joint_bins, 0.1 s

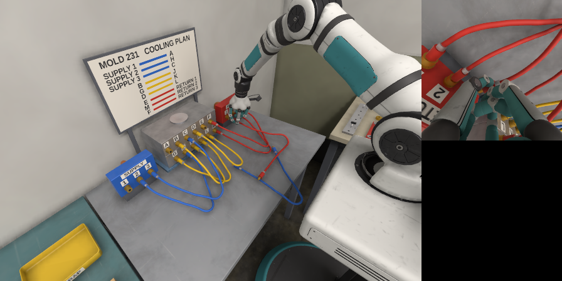R joints 23 56 78 5 40 -117, 674 -252 85, 12 0 -99, 0 100 0, 16, tips 0 -7 146, -15 4 119, 9 18 149, -11 18 151, 21 7 91. Torso joints 774. Base. Camera 140 459 678, 57 -53 -63, -73 -68 -9

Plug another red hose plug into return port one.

128 129 127 128 128 128 2 128 128 128 128 128 128 128 128 128 128 128 128 128 128 128 128 128 128 128
